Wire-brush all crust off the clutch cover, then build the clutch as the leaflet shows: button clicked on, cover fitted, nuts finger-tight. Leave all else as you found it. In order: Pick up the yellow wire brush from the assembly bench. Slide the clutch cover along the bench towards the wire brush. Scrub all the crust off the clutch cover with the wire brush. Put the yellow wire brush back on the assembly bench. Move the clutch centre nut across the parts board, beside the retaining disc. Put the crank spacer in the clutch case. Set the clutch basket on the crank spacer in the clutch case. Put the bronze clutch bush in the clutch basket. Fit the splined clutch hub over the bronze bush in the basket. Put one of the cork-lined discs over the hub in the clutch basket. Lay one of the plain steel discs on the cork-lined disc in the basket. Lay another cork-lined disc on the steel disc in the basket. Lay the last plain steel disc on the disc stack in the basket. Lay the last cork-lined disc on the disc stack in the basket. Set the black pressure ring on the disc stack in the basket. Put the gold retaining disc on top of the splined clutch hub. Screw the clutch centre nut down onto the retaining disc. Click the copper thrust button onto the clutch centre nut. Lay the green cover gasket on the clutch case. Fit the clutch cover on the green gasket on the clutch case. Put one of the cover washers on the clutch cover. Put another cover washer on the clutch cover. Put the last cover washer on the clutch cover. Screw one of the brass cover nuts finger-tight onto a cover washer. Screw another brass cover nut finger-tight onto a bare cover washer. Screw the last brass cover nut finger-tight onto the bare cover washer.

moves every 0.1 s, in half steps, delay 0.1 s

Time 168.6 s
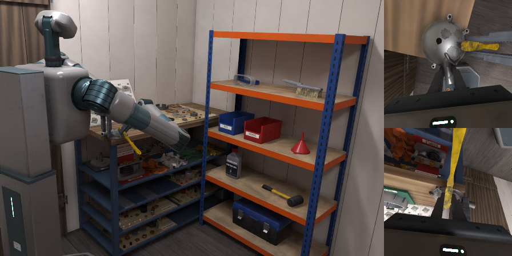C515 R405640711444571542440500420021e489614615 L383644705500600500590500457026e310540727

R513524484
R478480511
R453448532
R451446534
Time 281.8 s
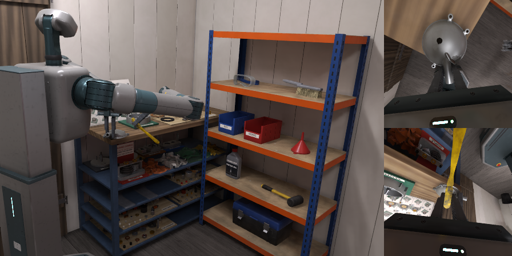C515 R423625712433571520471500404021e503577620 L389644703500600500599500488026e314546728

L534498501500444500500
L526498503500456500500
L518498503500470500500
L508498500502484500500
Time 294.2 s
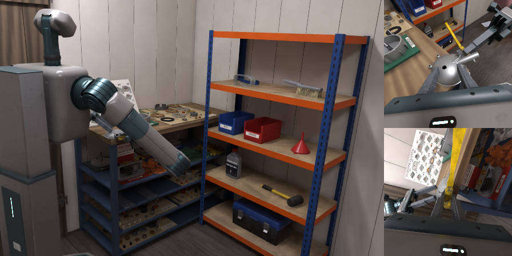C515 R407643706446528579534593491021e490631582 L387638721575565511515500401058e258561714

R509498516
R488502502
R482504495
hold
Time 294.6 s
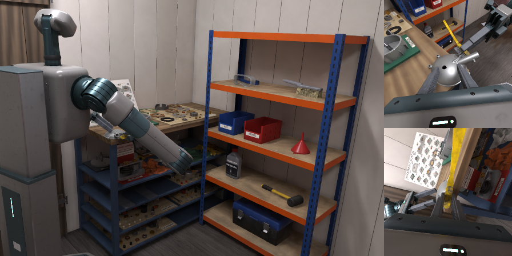C515 R409643708446528579535593491021e492628584 L387638721575565511515500401058e258561714

hold
hold
R502498504
R514494502
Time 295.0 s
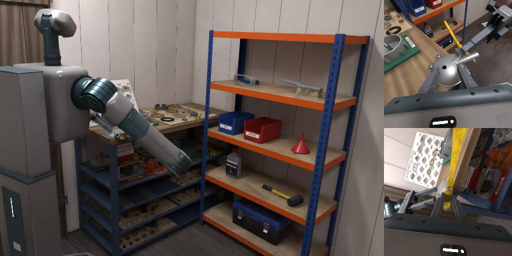C515 R408643707446528580535593491021e490630583 L387638721575565511515500401058e258561714

R528486497498502502500
R536480491492502506500
R528478491478504511500
R514480500467506517500e521468527
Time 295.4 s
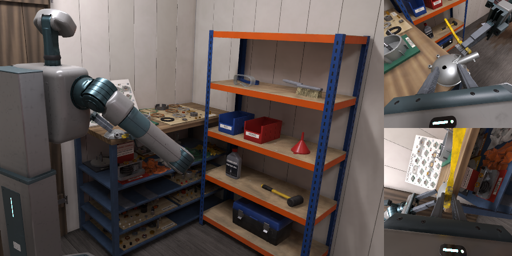C515 R413641707447529579532594487021e494627582 L387638721576564511515500401058e258561714

R500480506459510521500e509474542
R496482510457510521500e502478548
R494480510455512521500e498480552
R494482510455514519500
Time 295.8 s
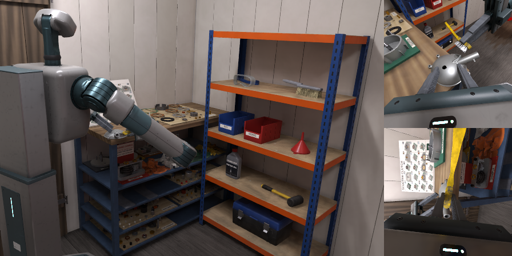C515 R413637708447542573519591462021e496622588 L387638721576565511515500401058e258561714

R496482508455516519500
R496480508457516519500
R496480508457518517500
R496480510458520515500
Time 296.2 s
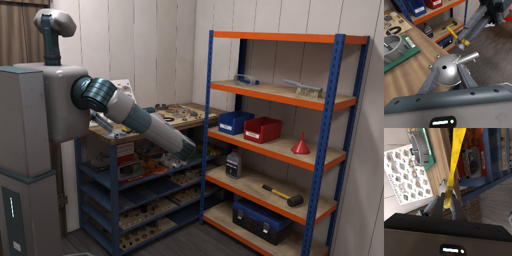C515 R412634709447555565504577437021e495618597 L387638721576565511515500401058e258561714

R496484510456522515500
R494486510458522513500
R488492512458524513500
R486494512458524511500
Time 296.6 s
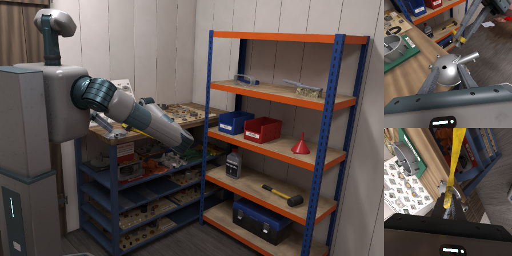C515 R411631711450567555488557419021e492614608 L387638721576564511515500401058e258561714

R484498513458526509500
R484498513458526509500
R482498513460528507500
R484498513460530505500
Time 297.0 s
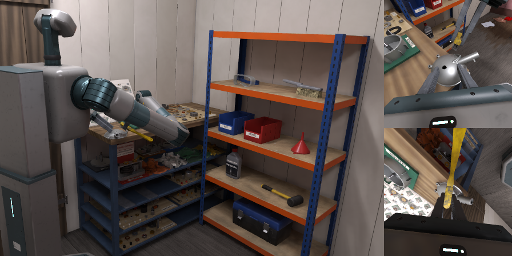C515 R408631714454578543471532410021e487610620 L387638721576564511515500401058e258561714

R484498511462532503500
R484498511462532503500
R486498512462532501500
R486498514462532501500
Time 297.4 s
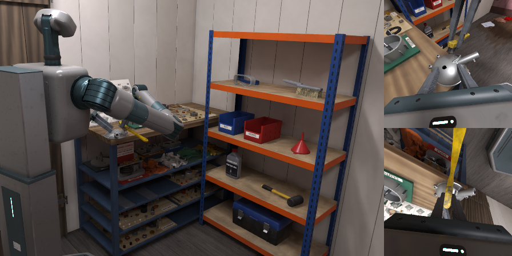C515 R405631716459586531452509413021e480605631 L387638721576564511515500401058e258561714

R484496513462532499500
R484500511466532499500
R484508509474524497500
R486520508484516497500
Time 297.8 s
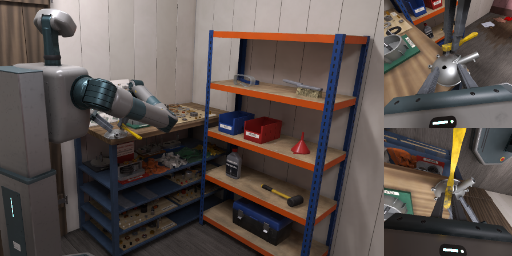C515 R401631719464592517436489424021e472599641 L387638721576564511515500401058e258561714

R490524508
R494522506498504500500
R504516510
R510510512
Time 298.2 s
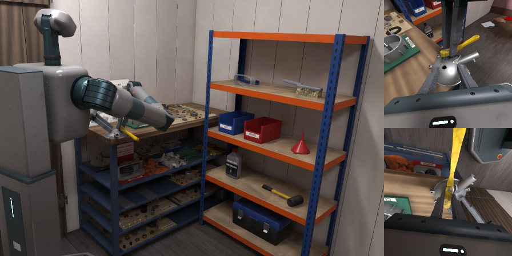C515 R400634720466593514432486428021e468599644 L387638721576564511515500401058e258561714

R506510504
R494508490
R487508478
R483506473
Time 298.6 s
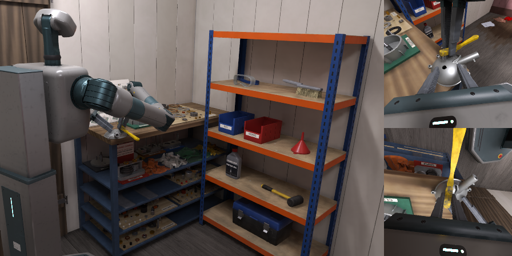C515 R400634720466593515431487429021e468599644 L387638721576565511515500401058e258561714

R492508488
R504510506
R511510516
R515510523
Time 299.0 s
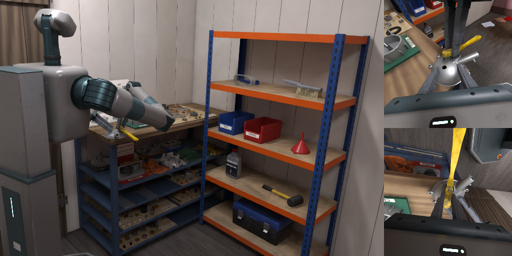C515 R400634719466593514432486428021e469599643 L387638721576564511515500401058e258561714

R506510510
R494508494
R485506479
R481506475
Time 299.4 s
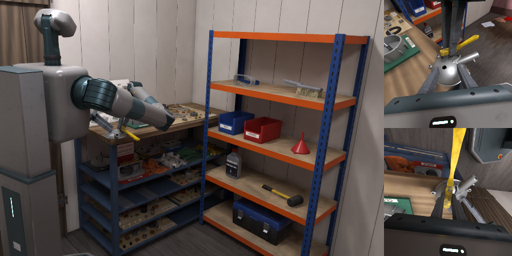C515 R401635720467593515431487429021e469599644 L387638721576564511515500401058e258561714

R490506488
R504508506
R511510518
R515510525
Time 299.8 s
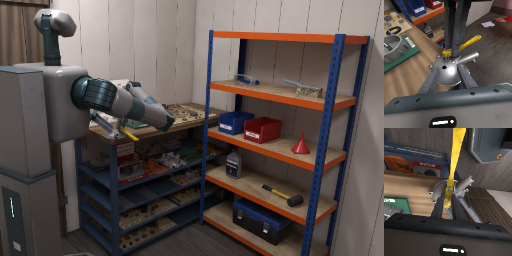C515 R400635718466593514432486428021e469599643 L387638721576564511515500401058e258561714

R506508510
R494508492
R485506479
R481506475
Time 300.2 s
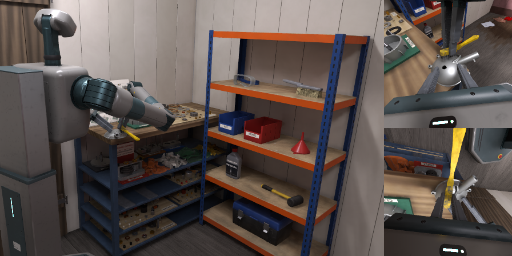C515 R401635720466593515431487429021e469598644 L387638721576564511515500401058e258561714

R490506490
R502508506
R511510518
R515510525
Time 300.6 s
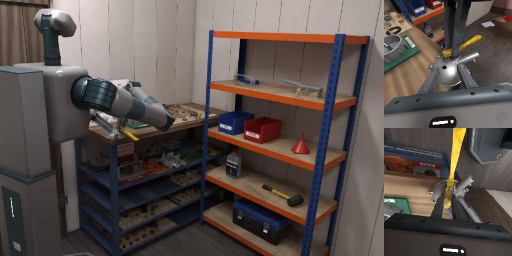C515 R400635718466593514432486428021e469599643 L387638721576564511515500401058e258561714

R506510510e494508500
R494508494e494514496
R490506488
hold
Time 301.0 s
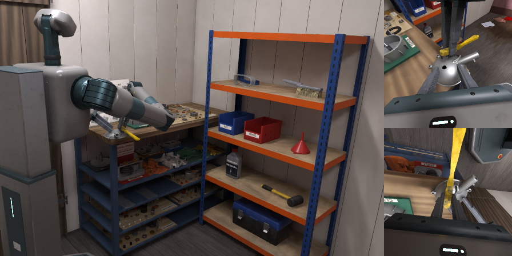C515 R401635720467593515431487429021e469599644 L387638721576565511515500401058e258561714

hold
hold
R490506488
R485506481
R492508490
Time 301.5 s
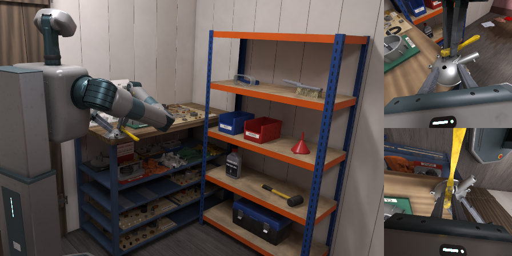C515 R400635719467593515431487428021e469599643 L387638721576565511515500401058e258561714

R504508506
R511510518
R515510523
R506510510
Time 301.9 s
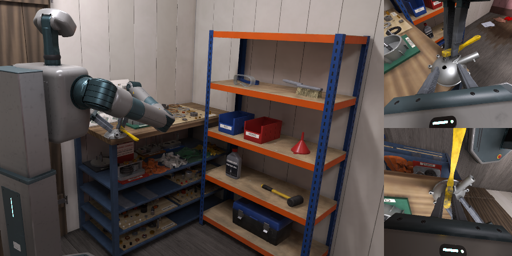C515 R400635719466593514432486428021e469599644 L387638721576564511515500401058e258561714

R494508492
R485506479
R481506475
R490506490
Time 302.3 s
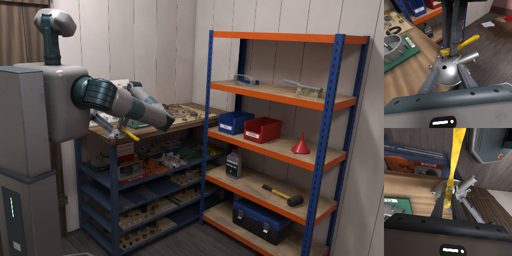C515 R400635719467593515431487429021e469599643 L387638721576565511515500401058e258561714

R502508506
R511510518
R515510523
R506510510
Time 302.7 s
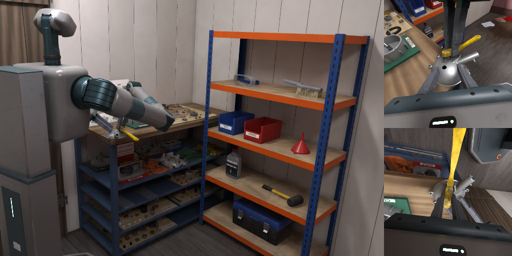C515 R400635719466593514432486428021e469599644 L387638721576564511515500401058e258561714

R494508492
R485506479
R481506475
R490506490
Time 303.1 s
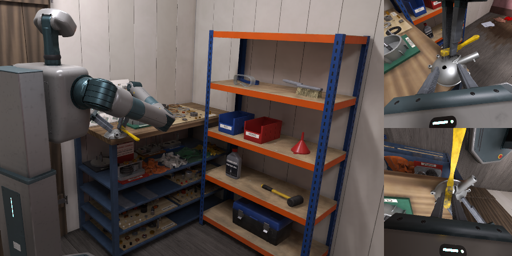C515 R400635719467593515431487429021e469599643 L387638721576565511515500401058e258561714

R502508506
R511510518
R515510525
R506508510
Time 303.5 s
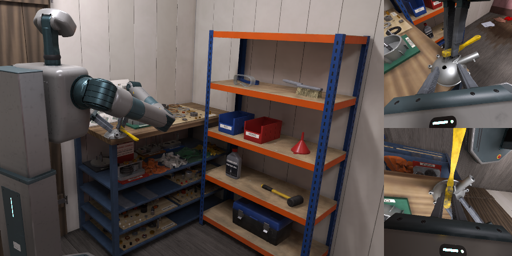C515 R400635719466593514432486428021e469599644 L387638721576564511515500401058e258561714

R492508492
R483506479
R481506475
R490506490
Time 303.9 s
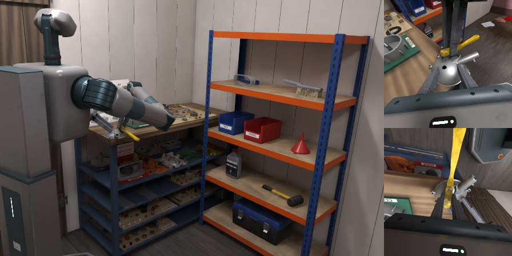C515 R400635719467593515431487429021e469599644 L387638721576565511515500401058e258561714

R504508506
R511510518e490504506
R515510523
R506510510
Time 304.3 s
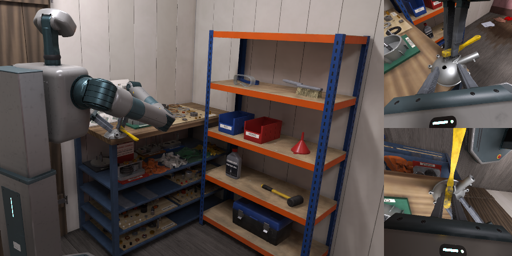C515 R400635719466593514432486428021e469599644 L387638721576564511515500401058e258561714

R494508492
R485506479
R481506475
R490506490
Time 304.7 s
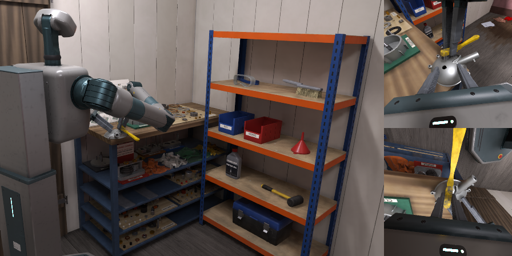C515 R400635719467593515431487429021e469599643 L387638721576565511515500401058e258561714

R502508506
R511510518
R515510523
R506510510
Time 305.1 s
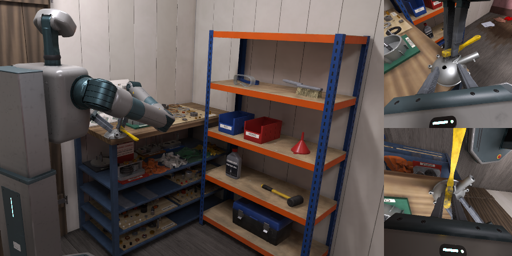C515 R400635719466593514432486428021e469599644 L387638721576564511515500401058e258561714

R494508492
R485506479
R481506475
R490506490
